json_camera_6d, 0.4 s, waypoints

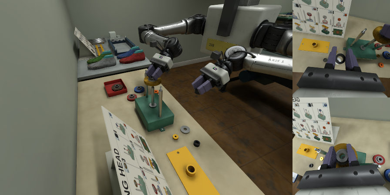R 28 -106 658, -60 79 -12, -68 -42 60, 31. L 208 -40 555, -77 63 11, -34 -55 76, 27. Base. Camera 572, -4 -80 -60
{"right": {"position": [0.028, -0.106, 0.658], "rotation": [-0.422, -0.441, -0.792, -0.680, -0.423, 0.598], "gripper": 0.031}, "left": {"position": [0.208, -0.040, 0.555], "rotation": [-0.540, -0.550, -0.638, -0.340, -0.551, 0.762], "gripper": 0.027}, "base": [0.000, 0.000, 0.000]}

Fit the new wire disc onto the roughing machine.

{"right": {"position": [0.031, -0.029, 0.716], "rotation": [-0.422, -0.441, -0.792, -0.682, -0.421, 0.597], "gripper": 0.000}, "left": {"position": [0.208, -0.040, 0.555], "rotation": [-0.539, -0.550, -0.638, -0.340, -0.551, 0.762], "gripper": 0.000}, "base": [0.000, 0.000, 0.000]}
